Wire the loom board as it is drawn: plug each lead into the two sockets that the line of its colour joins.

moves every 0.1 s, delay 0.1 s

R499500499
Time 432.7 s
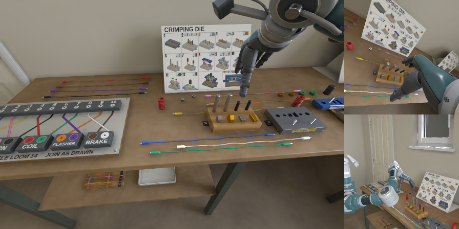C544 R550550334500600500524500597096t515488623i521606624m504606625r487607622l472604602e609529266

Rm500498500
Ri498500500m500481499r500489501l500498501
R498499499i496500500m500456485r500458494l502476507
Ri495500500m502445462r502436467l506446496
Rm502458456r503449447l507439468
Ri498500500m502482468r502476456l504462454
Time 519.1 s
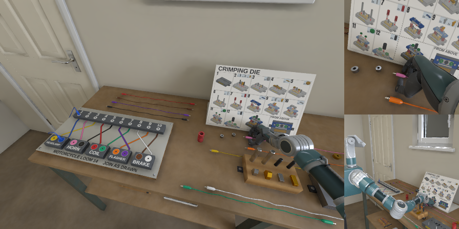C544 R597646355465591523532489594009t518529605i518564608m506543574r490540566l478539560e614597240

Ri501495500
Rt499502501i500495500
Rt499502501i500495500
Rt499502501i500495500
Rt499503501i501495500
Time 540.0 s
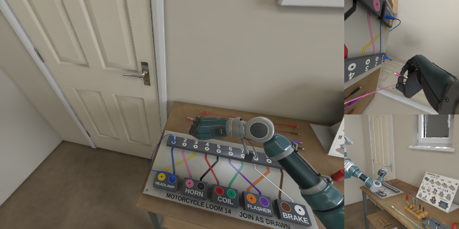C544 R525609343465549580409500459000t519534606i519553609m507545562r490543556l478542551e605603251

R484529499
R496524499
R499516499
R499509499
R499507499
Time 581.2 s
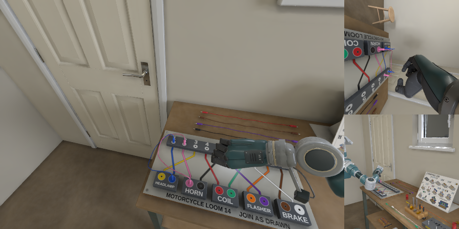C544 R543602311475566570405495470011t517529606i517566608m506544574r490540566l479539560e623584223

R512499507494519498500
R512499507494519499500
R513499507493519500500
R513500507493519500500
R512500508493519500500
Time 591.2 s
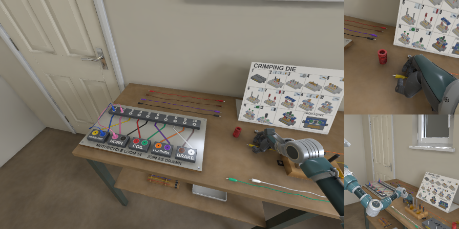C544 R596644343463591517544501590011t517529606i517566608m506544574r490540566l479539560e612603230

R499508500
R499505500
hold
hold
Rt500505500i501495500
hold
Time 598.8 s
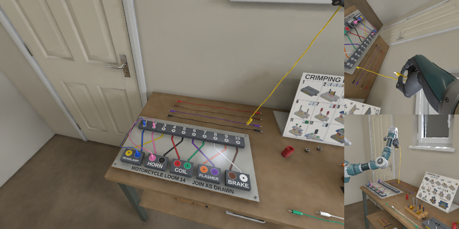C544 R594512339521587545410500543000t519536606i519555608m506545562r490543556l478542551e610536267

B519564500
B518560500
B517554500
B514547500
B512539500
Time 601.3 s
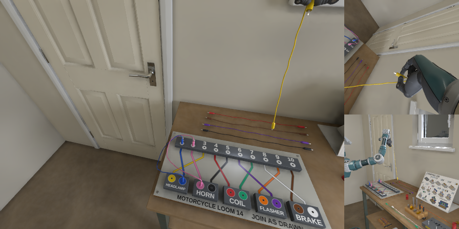C544 R576512347520585549407500538000t519535606i519554609m506545562r490543556l478542551e604536274

R448500522504495499500
R449502523504495499500
R452504524504496499500e477498517
R458506522503496499500
R466506520503497499500t500507497i501494496
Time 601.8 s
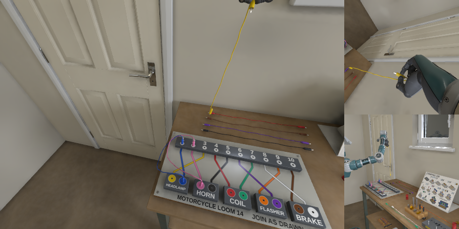C544 R550513359517581555405500530000t519535606i519554609m506545562r490543556l478542551e591534285

R472507518502497500500t500506497i501495496
R474507518502497500500
R475508519503497500500
R475510520503497499500
R476511520502497499500
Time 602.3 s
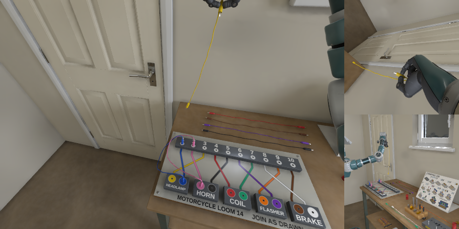C544 R536517370515579559403500525000t518536606i519555608m506545562r490543556l478542551e582535291

R477511521502498499500
R478511521502498500500
R478511520503497500500
R478511520503497500500
R478512520503497499500
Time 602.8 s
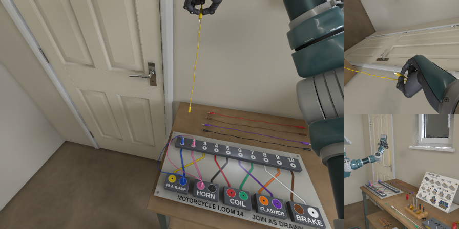C544 R525523381513577563402500520000t518536606i519555608m506545562r490543556l478542551e572536295

R479515520502497499500
R484519516502497499500
R498526506502498500500
R513532494
R530532482e541535490
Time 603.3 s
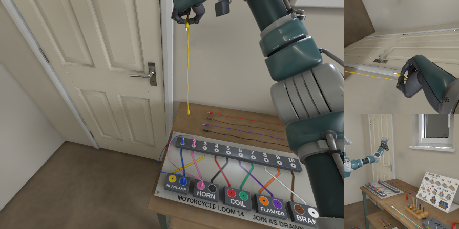C544 R517532390510575566401501515000t518536606i519555608m506545562r490543556l478542551e566540298

R538528474e548532483
R544520469t500506497i501494497e547528480
R545514468t500507496i501493496
R545512468t500509495i502492495
R544514469t500510495i502491495
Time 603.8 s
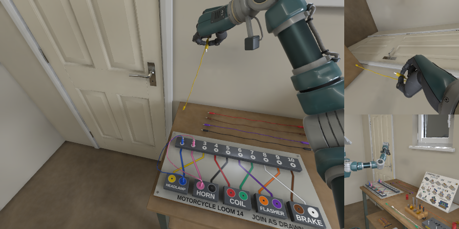C544 R536545378510574567401500515000t518536606i519555608m506545562r490543556l478542551e588556290

R544519469501497499500t501511495i502489494
R543524470503495499500t501512494i502488493
R541529472504493499500
R540532473504492500500t501512493
R538534474504492500500
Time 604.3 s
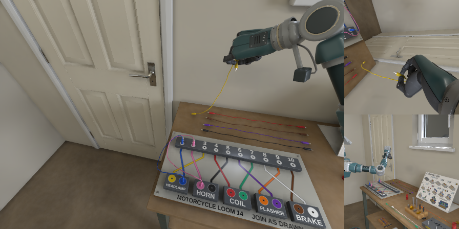C544 R559556363506571570400500509000t518536606i519554608m506545562r490543556l478542551e606569273

R537535475504492500500t501511494i502490493
R535538477505491499500t501512493i502489492e519521457
R532543479505491499500t501511494i502490493e515521458
R526548483505492500500t501507496i498493495
R518552487505492500500t502505497i499495497
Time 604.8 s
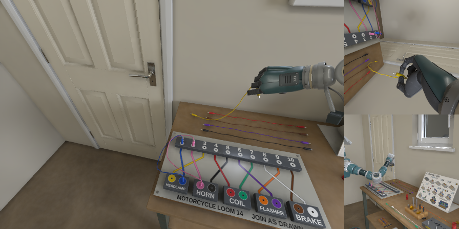C544 R577575351495565576400500493000t517536606i521554608m506545562r490543556l478542551e616582251

R507554489505491500500
R494552490505490501500
R475541490505490501500t500506497
R458528490505490501500
R447518491505491501500
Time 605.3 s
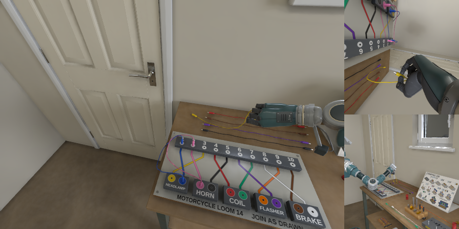C544 R578600345481558579403499477000t519536606i520555608m506545562r490543556l478542551e615595239

R444514491504491501500e489515502
R444511491504491501500
R445511491505492501500i500494497
R446515491504492502500
R452519492504492502500
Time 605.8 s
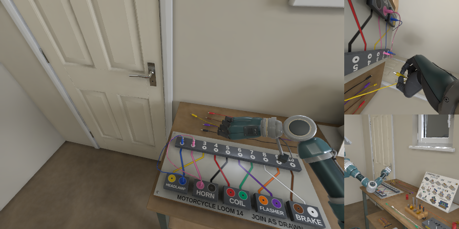C544 R550608341467550580407500462000t518536606i519555608m506545562r490543556l478542551e609604240

R469525495
R486528498
R496524499
R499516499
R499509499
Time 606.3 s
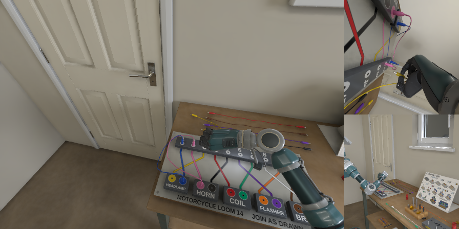C544 R536619339461547579410500456000t518536606i519555608m506545562r490543556l478542551e602612240

R499506500
hold
hold
R499500499
hold
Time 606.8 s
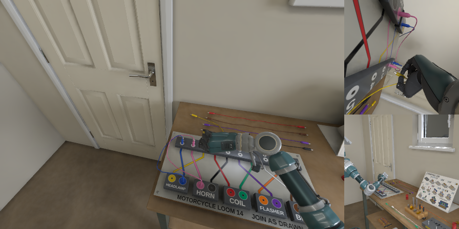C544 R536622339461547579410500456000t518536606i519555608m506545562r490543556l478542551e601613239

hold
hold
hold
hold
hold
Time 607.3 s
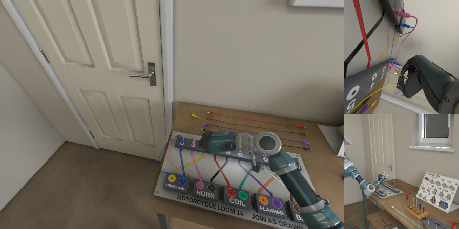C544 R536623339461547579410500456000t518536606i519555608m506545562r490543556l478542551e601613239

R500500499
hold
hold
hold
hold
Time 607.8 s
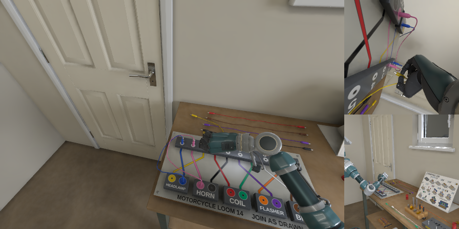C544 R537623339461547579410500456000t518536606i519555608m506545562r490543556l478542551e602613239

hold
hold
hold
hold
hold
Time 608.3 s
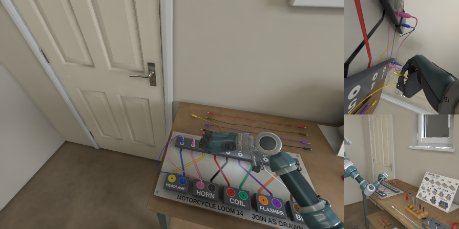C544 R537623339461547579410500456000t518536606i519555608m506545562r490543556l478542551e602613239

hold
hold
hold
hold
hold
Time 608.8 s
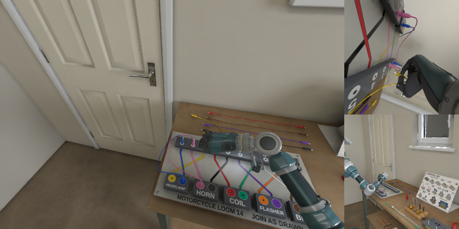C544 R537623339461547579410500456000t518536606i519555608m506545562r490543556l478542551e602613239

hold
hold
hold
hold
hold
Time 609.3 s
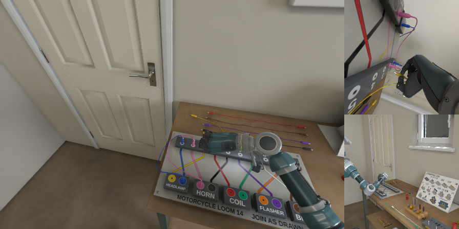C544 R537623339461547579410500456000t518536606i519555608m506545562r490543556l478542551e602613239

hold
hold
hold
hold
hold
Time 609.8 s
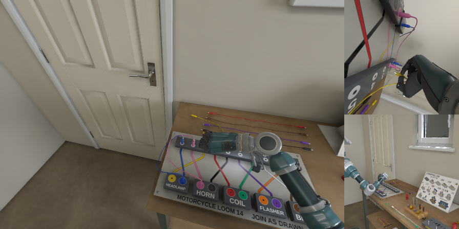C544 R537623339461547579410500456000t518536606i519555608m506545562r490543556l478542551e602613239

hold
hold
hold
hold
hold
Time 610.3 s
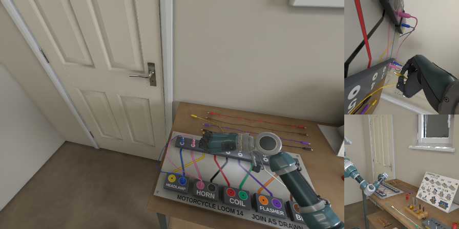C544 R537623339461547579410500456000t518536606i519555608m506545562r490543556l478542551e602613239

hold
hold
hold
hold
R498505501499500501500
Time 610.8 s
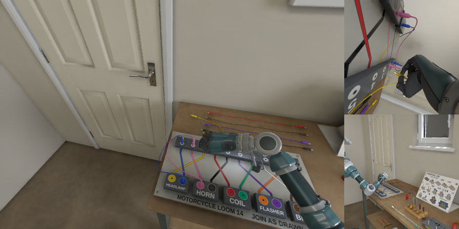C544 R537623339461547579410500456000t518536606i519555608m506545562r490543556l478542551e602613239

R499512502498500502500
R499515503497500503500
R499513502497500503500
R498509501
R499506499
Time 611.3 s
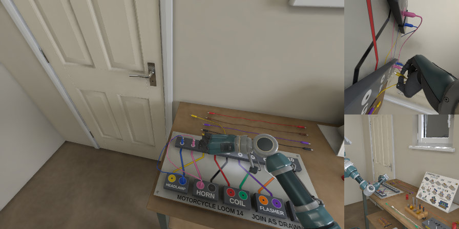C544 R537628340459548577410495456000t518536606i519555608m506545562r490543556l478542551e599615239

R499504498
R500504498
R500502497
R500501495
R500500493e506497495
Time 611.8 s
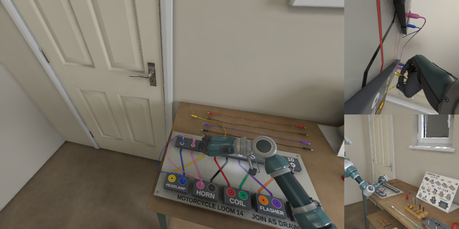C544 R537630340459548577411494456000t518536606i519555608m506545562r490543556l478542551e599616238

R500500492i501494496
Rt502507497i502492495
R499501498t502508496i502491494
R498501501t502510496i502490494
Rt502511495i502489493
